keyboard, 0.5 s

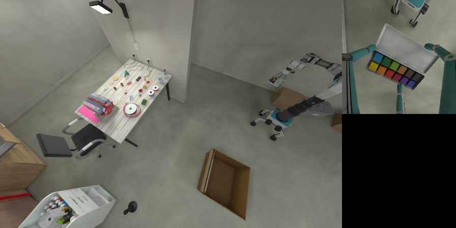R 1428 1318 1150, 1 100 0, -74 0 -68, 147, tips 0 -75 201, 70 42 200, -71 43 200. Base. Camera 2297, -5 89 45, 100 5 0

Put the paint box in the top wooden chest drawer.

> d1 w1 x15 B 17 0 0.2
